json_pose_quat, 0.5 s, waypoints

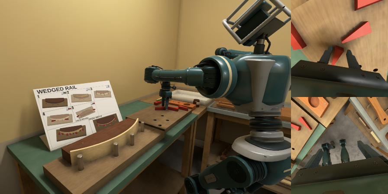R 391 -143 251, 0 0 -100, 0 -100 0, 110. L 537 184 62, 1 0 -100, -100 -1 -1, 46. Base. Camera -487 716 437, 91 -33 -26, -34 -94 2
{"right": {"position": [0.391, -0.143, 0.251], "rotation": [0.000, -1.000, 0.000, 0.000], "gripper": 0.110}, "left": {"position": [0.537, 0.184, 0.062], "rotation": [0.005, -0.710, 0.704, -0.002], "gripper": 0.046}, "base": [0.000, 0.000, 0.000]}

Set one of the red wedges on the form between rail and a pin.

{"right": {"position": [0.391, -0.144, 0.251], "rotation": [-0.001, -1.000, 0.000, -0.002]}, "left": {"position": [0.538, 0.184, 0.046], "rotation": [0.001, -0.714, 0.701, -0.001]}}
